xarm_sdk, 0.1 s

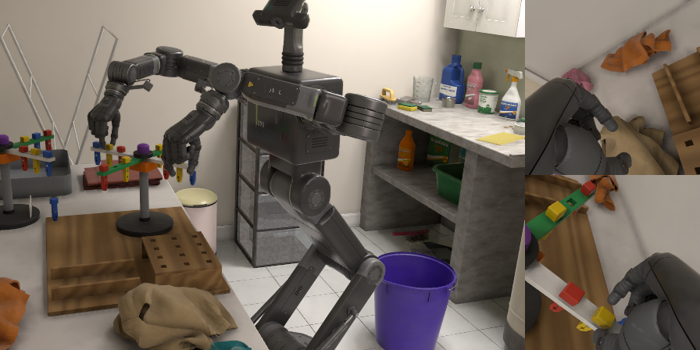R 492 -233 1053, 2 0 -100, 79 61 1, 17, tips 15 24 124, 15 70 125, 6 43 73, -10 40 65, -22 39 59. L 498 310 1126, 0 0 -100, -100 1 0, 15, tips 15 -26 124, 15 -68 125, 6 -43 74, -10 -40 66, -22 -39 59. Base. Camera 1043 1523 1542, -51 -81 -30, -85 52 4
right.set_servo_cartesian([491.6, -233.1, 1052.8, 179.3, 0.5, 127.8])
right.set_gripper_position(152)
right.move_thumb(15.4, 24.4, 124.2)
right.move_index(15.2, 70.1, 125.2)
right.move_middle(5.9, 43.2, 73.3)
right.move_ring(-10.2, 40.1, 65.4)
right.move_little(-21.6, 38.9, 59.0)
left.set_servo_cartesian([498.2, 310.2, 1125.6, -179.8, -0.2, -90.4])
left.set_gripper_position(132)
left.move_thumb(15.0, -25.8, 124.4)
left.move_index(14.8, -67.9, 125.1)
left.move_middle(6.4, -43.4, 74.2)
left.move_ring(-9.8, -40.2, 65.6)
left.move_little(-21.7, -39.1, 59.4)
base.move(0.0, 0.0, 0.0)

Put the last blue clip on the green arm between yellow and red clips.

right.set_servo_cartesian([493.6, -239.7, 1079.8, 179.0, 0.9, 129.8])
right.set_gripper_position(153)
right.move_thumb(15.6, 24.5, 124.3)
right.move_index(15.1, 69.6, 125.2)
right.move_middle(5.8, 43.5, 73.6)
right.move_ring(-10.3, 40.0, 65.5)
right.move_little(-21.4, 39.1, 58.8)
left.set_servo_cartesian([498.1, 310.3, 1125.7, -179.8, -0.3, -90.4])
left.set_gripper_position(130)
left.move_thumb(15.2, -25.2, 124.4)
left.move_index(14.8, -67.9, 125.5)
left.move_middle(6.3, -43.6, 74.5)
left.move_ring(-9.9, -40.1, 65.5)
left.move_little(-21.6, -38.6, 59.0)
base.move(-0.2, -0.1, 0.0)
